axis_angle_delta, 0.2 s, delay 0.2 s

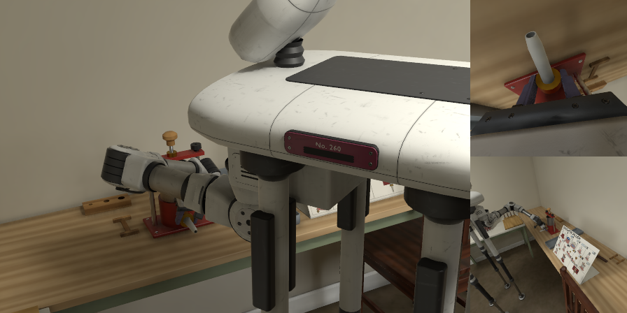R 746 -322 52, 50 -8 -86, 49 85 21, 45. Base. Camera -330 824 894, 56 -74 -38, -81 -59 -5

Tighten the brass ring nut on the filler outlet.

position: 0.0 0.0 0.0; rotation: 0.92 -0.39 0.00 1.1; gripper: 5.5
base: 0.0 0.0 0.0
